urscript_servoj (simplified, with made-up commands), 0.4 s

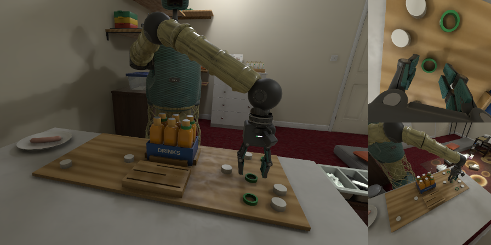R joints 107 -14 40 53 -40 -63 64, 873 234 57, 0 0 -100, -29 -96 0, 56. Torso joints 558. Camera 1374 -22 373, -95 7 -32, 7 100 3
servoj([1.8611, -0.2461, 0.7063, 0.9323, -0.6925, -1.0957, 1.1171])
rq_move(127)
set_torso([0.558])

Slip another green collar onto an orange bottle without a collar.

servoj([1.8363, -0.2540, 0.6934, 0.9141, -0.6937, -1.0839, 1.1116])
